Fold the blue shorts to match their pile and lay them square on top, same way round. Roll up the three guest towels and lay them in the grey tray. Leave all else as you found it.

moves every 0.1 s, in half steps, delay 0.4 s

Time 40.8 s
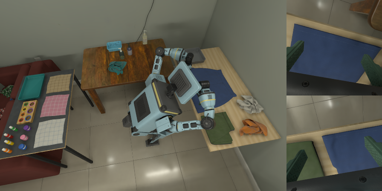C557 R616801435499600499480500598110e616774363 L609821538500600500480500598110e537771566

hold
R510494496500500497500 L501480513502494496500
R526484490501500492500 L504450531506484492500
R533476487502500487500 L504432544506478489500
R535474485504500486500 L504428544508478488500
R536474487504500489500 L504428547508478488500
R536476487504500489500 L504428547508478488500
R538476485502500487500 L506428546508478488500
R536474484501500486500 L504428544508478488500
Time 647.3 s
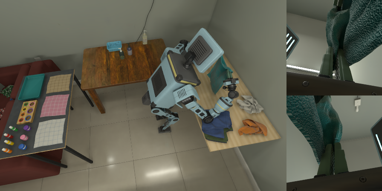C557 R678748477487454588401501487004e642832403 L674749519512453412599500514007e611789616

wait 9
R513504499 L513498497500500500500e500506497
R513490499e494492521 L513484497e500498494
R511474501501500501500e494478532 L511470498e498480494
R506456500e495462528 L506456500500500500500e496466493
R499442499500500497500e500448521 L497444500500500497500e498458491
R496444498e496446517 L494446500e496456493
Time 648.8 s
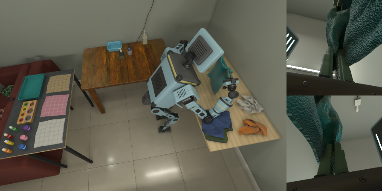C557 R678748477487454588401501486004e642832403 L674748519512453412599499514007e611789615

R500456497e491452514 L499458499e493458493
R501462499e487456512 L503464500e493460493
R500462500e487454512 L500464500500500500500e492460491
R499458501500500497500e487452512 L499460501e492458491
R500462500e485452510 L500462500500500500500e491458490
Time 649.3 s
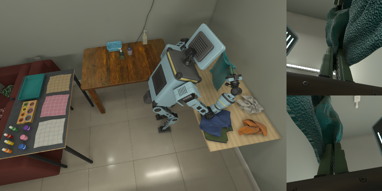C557 R678735477487453587401501486004e642821410 L674735518512453412599498514007e610780614

R501464499e482452510 L500464500e489458488
R501468499e478454511 L503468500e488460487
R503470500e477454513 L503472500e487460485
R504474502e475454514 L503476500e487464482
R507484502500500503500e471458515 L507484502500500503500e484470479
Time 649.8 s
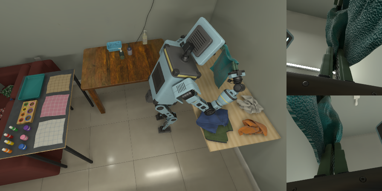C557 R678722477486453587401503486004e639807413 L674722518511453412599498514007e608768611

R510502502498500504500e471470515 L511500501500500506500e487482479
R513514502498502504500e482492510 L513514502e494500487
R510516502498500504500 L508518501
hold
L497492500
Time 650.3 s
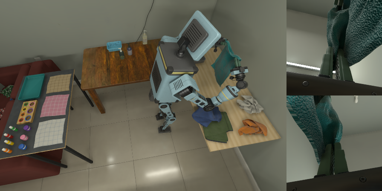C557 R678713476486452587401502486004e633794417 L674713518511453412599498514007e605757607

hold
hold
hold
hold
hold
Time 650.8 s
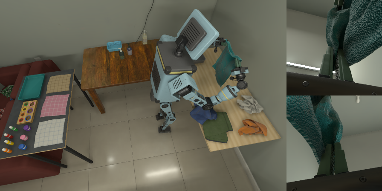C557 R680714477488453587401500486004e631793418 L676715518512453412599500514007e604757605

hold
hold
hold
hold
hold
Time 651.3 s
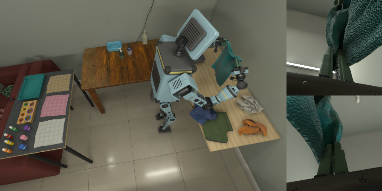C557 R680715477488453587401500486004e631793418 L676715518512453412599500514007e604757605

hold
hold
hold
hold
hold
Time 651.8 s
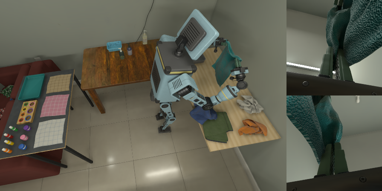C557 R680715477488453587401500486004e631793418 L676715518512453412599500514007e604757605

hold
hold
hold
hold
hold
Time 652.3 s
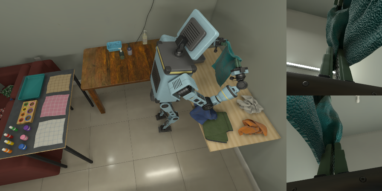C557 R680715477488453587401500486004e631793418 L676715518512453412599500514007e604757605

B503503500
B509510499
B516518497
B521523497
B522524497
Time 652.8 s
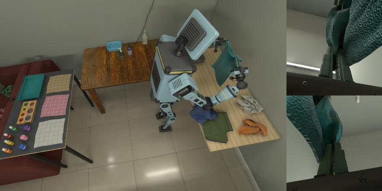C557 R680715477488453587401500486004e631793418 L676715518512453412599500514007e604757605

B519520497
B512513498
hold
hold
hold
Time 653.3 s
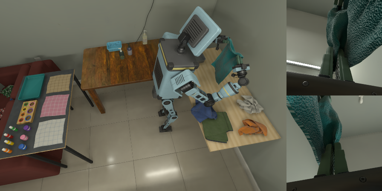C557 R687715487488453588401500487004e638793428 L684715529512453412599500513007e612757615

hold
hold
hold
hold
hold
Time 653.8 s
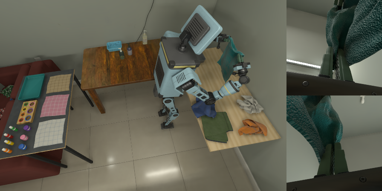C557 R689714489489453588401500487004e640793432 L685714531511454412599500513007e615757619

hold
hold
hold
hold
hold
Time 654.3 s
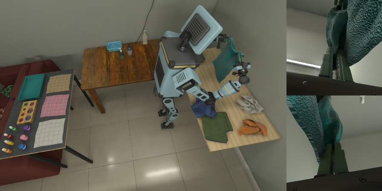C557 R689715489489453588401500487004e640793432 L686715531511453412599500513007e615757619

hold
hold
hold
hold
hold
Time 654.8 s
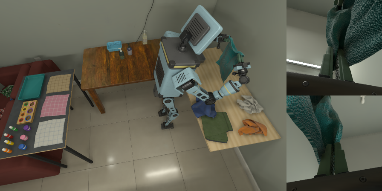C557 R689715490489453588401500487004e640793432 L686715531511453412599500513007e615757619

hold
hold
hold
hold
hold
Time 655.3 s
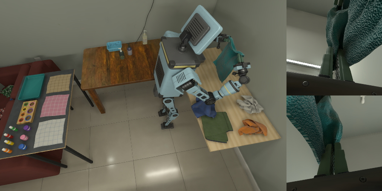C557 R689715490489453588401500487004e640793432 L686715531511453412599500513007e615757619

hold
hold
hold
R499500508 L499500508
R500500516 L500500516
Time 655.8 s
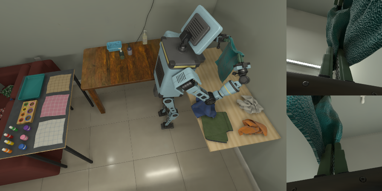C557 R689715490489453588401500487004e640793432 L686715531511453412599500513007e615757619

R502500520 L500500521
R501500523 L501500523
R501500526 L501500526
R501500528 L501498528
R501498531 L504498531
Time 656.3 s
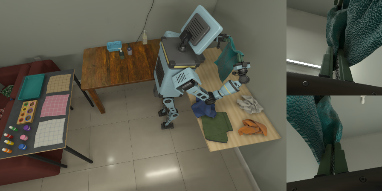C557 R689715491488453588401500487004e640793433 L686715533512453412599500513007e615757620

R502500533 L502500533
R504500534 L501500534
R504500534 L502500536
R502500536 L502500536
R502502538 L502500536
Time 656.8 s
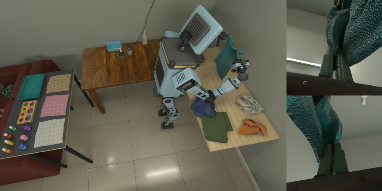C557 R690715498488453588401500487004e641792437 L686715540511453412599500513007e612755622

R503500540 L502500538
R503498537 L502498538
R502500538 L502500538
R502502538 L503500537
R503500537 L503500537
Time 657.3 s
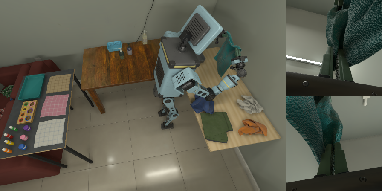C557 R690715508488453588401500487004e641791443 L687715550511453412599500513007e609754624

R504500534 L502500536
R501500534 L501500534
R502500533 L502500533
R502498530 L502498530
R501500528 L501500528
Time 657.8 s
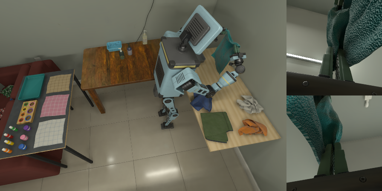C557 R691715519488453588401500487004e642789449 L688715561511453412599500513007e607753626

R501502526 L501500526
R503500524 L503500524
R502500520 L500498521
R499500517 L500498516
R499500511 L501500510
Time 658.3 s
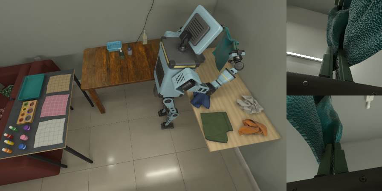C557 R692715528488453588401500487004e642787454 L688715569511453412599500513007e606752627

L500500503
hold
hold
hold
hold
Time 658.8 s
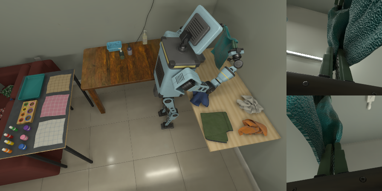C557 R692715533489453588401500487004e642785457 L688715575511453412599500513007e606751627

L499500501
L494500502
L491498502
L490498501
hold
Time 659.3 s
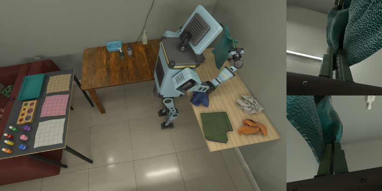C557 R692715533489453588401500487004e642785457 L688715574511453412599500513007e606752627

L497500500
hold
hold
hold
hold
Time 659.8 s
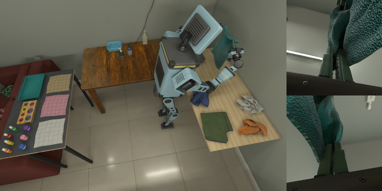C557 R692715533489453588401500487004e642785457 L687715575511453412599500513007e604751628

hold
hold
hold
hold
hold
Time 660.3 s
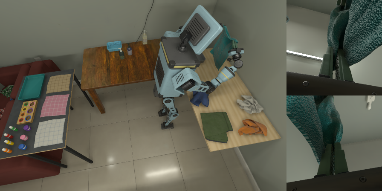C557 R692715533489453588401500487004e642785457 L687715575511453412599500513007e604752628

hold
hold
hold
hold
hold
